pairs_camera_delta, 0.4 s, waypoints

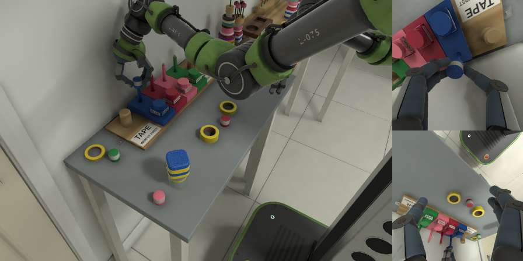R 221 -170 917, -19 69 70, 22 73 -65, 115, tips 0 -67 146, 12 66 147, -12 65 147. L -185 -153 920, 2 65 76, -88 37 -29, 20, tips 0 17 143, 12 -21 146, -12 -21 146. Base. Camera 689, 3 -69 -72

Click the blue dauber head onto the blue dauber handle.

R: position x=-21 y=+17 z=+2 rotation rx=+0.3 ry=-0.6 rz=-2.2 grip=-32 thumb thumb_x=+0 thumb_y=+17 thumb_z=+0 index index_x=+0 index_y=-17 index_z=+0 middle middle_x=+0 middle_y=-17 middle_z=+0 | L: position x=+7 y=-11 z=-17 grip=+13 thumb thumb_x=+0 thumb_y=+8 thumb_z=+1 index index_x=+0 index_y=-7 index_z=+0 middle middle_x=+0 middle_y=-7 middle_z=+0
